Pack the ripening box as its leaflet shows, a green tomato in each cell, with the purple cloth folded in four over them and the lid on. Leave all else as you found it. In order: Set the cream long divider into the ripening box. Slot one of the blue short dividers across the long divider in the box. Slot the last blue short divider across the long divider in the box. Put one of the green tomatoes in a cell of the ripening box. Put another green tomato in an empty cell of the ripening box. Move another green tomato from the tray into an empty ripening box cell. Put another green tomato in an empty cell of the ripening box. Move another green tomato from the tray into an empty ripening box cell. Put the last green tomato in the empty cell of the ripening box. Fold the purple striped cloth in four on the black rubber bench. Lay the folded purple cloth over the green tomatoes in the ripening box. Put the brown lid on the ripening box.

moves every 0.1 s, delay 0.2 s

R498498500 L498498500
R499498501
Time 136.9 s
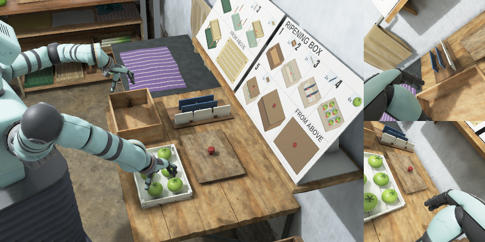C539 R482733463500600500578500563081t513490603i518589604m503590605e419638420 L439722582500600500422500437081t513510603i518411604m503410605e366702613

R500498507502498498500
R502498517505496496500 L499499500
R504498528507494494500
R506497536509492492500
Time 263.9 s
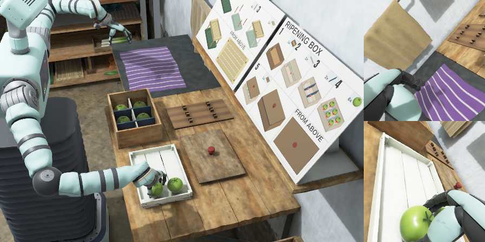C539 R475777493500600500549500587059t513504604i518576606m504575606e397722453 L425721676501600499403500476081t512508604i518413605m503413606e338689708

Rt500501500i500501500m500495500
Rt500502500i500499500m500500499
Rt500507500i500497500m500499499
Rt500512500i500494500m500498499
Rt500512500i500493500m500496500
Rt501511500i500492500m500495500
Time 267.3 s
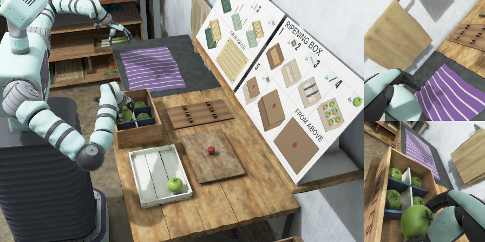C539 R441751571500600499541501591051t513508604i517573605m504571605e424722478 L425721676501600499403500476081t512508604i518413605m503413606e338689708

hold
hold
R499509499501500500500
R499522498
R499532498
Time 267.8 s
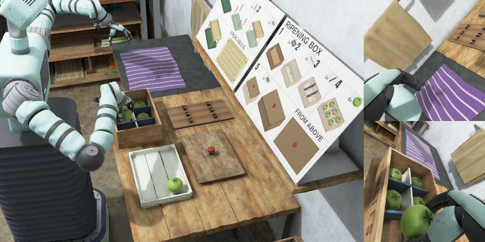C539 R441753571500600500541500591051t513508604i517573605m504571605e423723478 L425721676501600499403500476081t512508604i518413605m503413606e338689708

R499537499e484527501
R499537499e483526502
R499533499
R499524499
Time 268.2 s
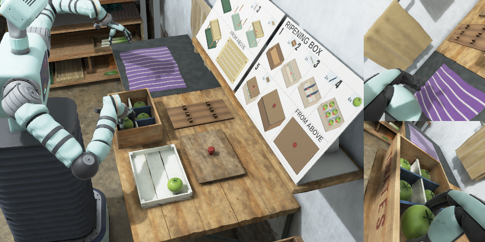C539 R441769571500600500541500591051t513508604i517573605m504571605e417734478 L425721676501600499403500476081t512508604i518413605m503413606e338689708

R499515499
R499507499
hold
hold
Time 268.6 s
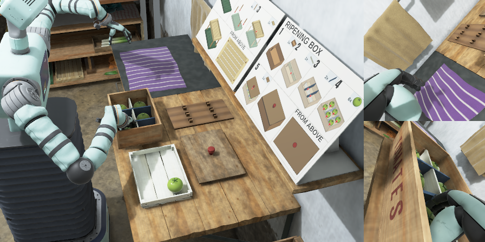C539 R440777571500600500541500591051t513508604i517573605m504571605e413738478 L425721676501600499403500476081t512508604i518413605m503413606e338689708

hold
R500498500t500505500i500497500m500498500
R500497500t500501500i500501500m499500500
Rt500499500m500501500
Rt500499500i500502500m500502500
Rt500498500i500502500m500503500
Rt500498500i500503500m500504500
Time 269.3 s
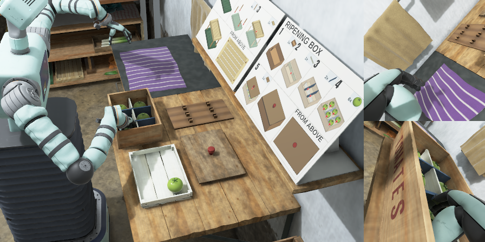C539 R441777571500600500541500591054t513506604i518574605m504572606e413738478 L425721676501600499403500476081t512508604i518413605m503413606e338689708

Rt500498500
Ri500501500
R499498499i500498500m500502499
R499490499
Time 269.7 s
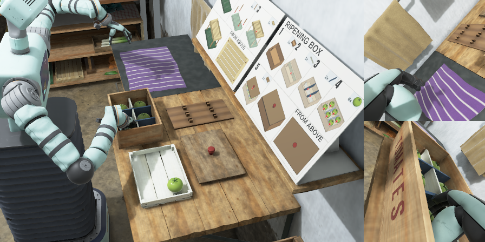C539 R441776571500600500541500591060t512504605i518577605m504575606e414738478 L425721676501600499403500476081t512508604i518413605m503413606e338689708

R499477499m500500499
R499463499t500499500m500499500
R500452499
R504449493
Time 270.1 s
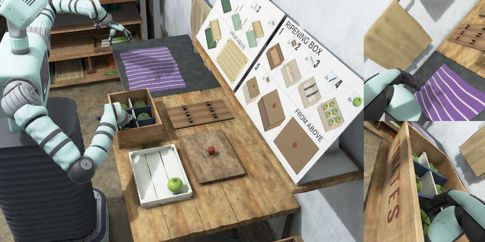C539 R441770571500600500541500591060t512504605i518575605m504576605e417733478 L425721676501600499403500476081t512508604i518413605m503413606e338689708

R511454484500501501500
R519470472m499500500e498476479
R527489461500501500500
R531501454500502500500
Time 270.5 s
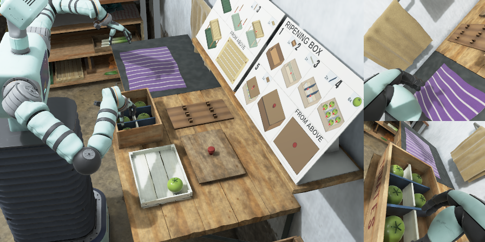C539 R444750566500600500542500591060t512503605i518575605m504576605e421720472 L425721676501600499403500476081t512508604i518413605m503413606e338689708

R531504453
R531504454500502500500
R531503456
R531503456499502499500e489497489
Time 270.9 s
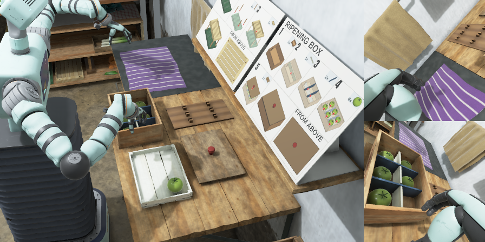C539 R458750547499600501544500590060t512503605i518575605m503576605e413715461 L425721676501600499403500476081t512508604i518413605m503413606e338689708

R531503455499502499500e492499493
R531503455
R531503455500502500500
R531505456
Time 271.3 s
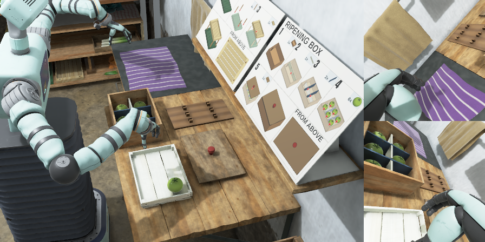C539 R472752527499600501546500589060t512503605i518575605m503576605e409714457 L425721676501600499403500476081t512508604i518413605m503413606e338689708

R530506457499502499500
R527512461
R523519466499501500500
R517519476
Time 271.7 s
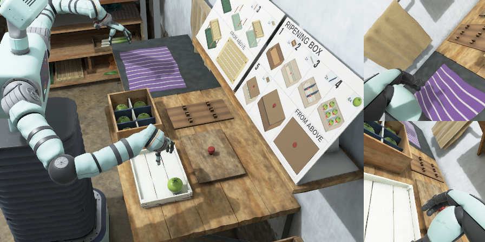C539 R486755508500600501548499587060t512503605i518575605m503576605e410715458 L425721676501600499403500476081t512508604i518413605m503413606e338689708

R510514485
R504508493
hold
hold
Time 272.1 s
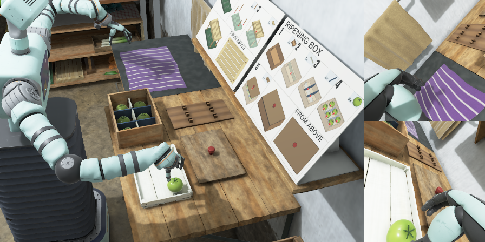C539 R493763498499600501549500587060t512503605i518575605m503576605e413718462 L425721676501600499403500476081t512508604i518413605m503413606e338689708

hold
R501508501499500499500t500499500i500502500m500501500
R503518502t500496500i500505500m500505500
R502523502
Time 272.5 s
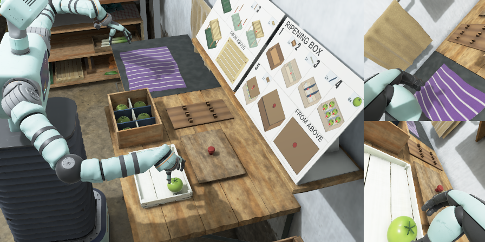C539 R493764498500600500549500587060t512503605i518575605m503576605e413719462 L425721676501600499403500476081t512508604i518413605m503413606e338689708

R501525501
R500520500
R499513500
R498506500
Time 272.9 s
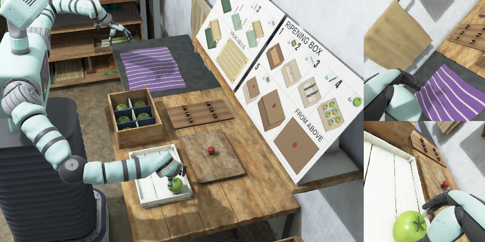C539 R494775498500600500549500587068t512499605i518580605m503580605e413724466 L425721676501600499403500476081t512508604i518413605m503413606e338689708

hold
hold
hold
Rt500505500i500496500m500494500
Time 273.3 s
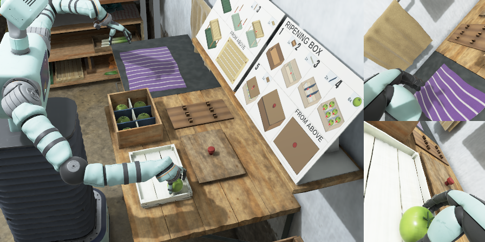C539 R494777499500600500549500587069t512499605i518580605m503580605e413725466 L425721676501600499403500476081t512508604i518413605m503413606e338689708

hold
Ri500496500
Rt500505500i500496500m500495500
Rt500505500i500496500m500495500
Ri500496500m500495500
Rt500501500i501500500m500500501
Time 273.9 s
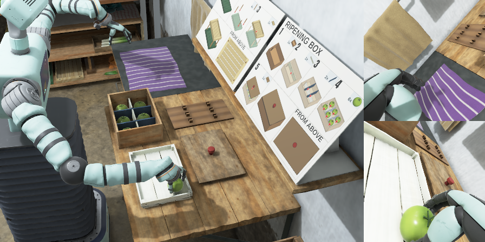C539 R494777498500600500549500587057t512504605i518575605m503573605e413725466 L425721676501600499403500476081t512508604i518413605m503413606e338689708

Rt500505500i500498500m500499500
Rt500509500i500495500m500498500
Rt501512500i499493500m500496499
hold
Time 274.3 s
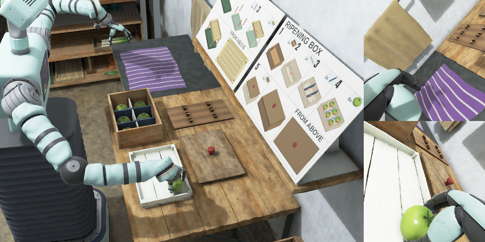C539 R494777498500600500549500587054t512506604i518574605m503572605e413725466 L425721676501600499403500476081t512508604i518413605m503413606e338689708

Ri500492500m500495500
Ri500492500
Rt501510499
hold
R499493500
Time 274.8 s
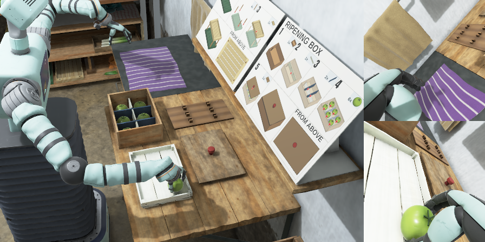C539 R494777499500600500549500587051t513507605i518572605m503570606e413725466 L425721676501600499403500476081t512508604i518413605m503413606e338689708

R499482500
R499468500
R499456500
R497450504
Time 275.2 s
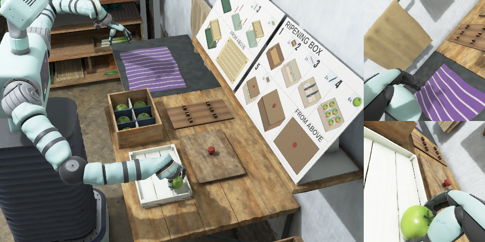C539 R494770498500600499549500587051t513508604i518572606m503570606e413722464 L425721676501600499403500476081t512508604i518413605m503413606e338689708

R494451511
R490461523500499500500
R485477536
R482489544501498500500
